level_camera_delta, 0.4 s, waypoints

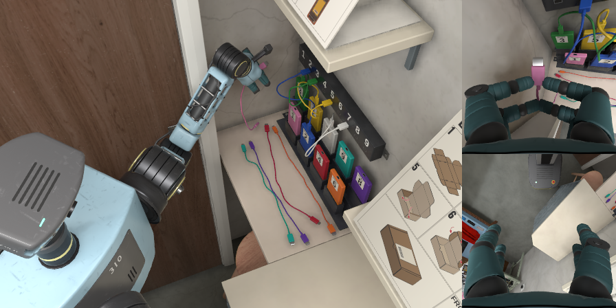R -129 675 122, 0 100 0, 49 0 87, 112, tips 19 -66 131, 19 66 131, -19 66 131, -19 -66 131. L 13 924 979, 28 76 58, 50 41 -77, 9, tips 19 11 108, 19 -14 109, -19 -5 107, -19 5 107. Base. Camera 1240, -5 80 60, 100 6 0

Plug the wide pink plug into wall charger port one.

R500500500 L499457517496487492491t500488491i500521482m500515485r500486486 B500500500
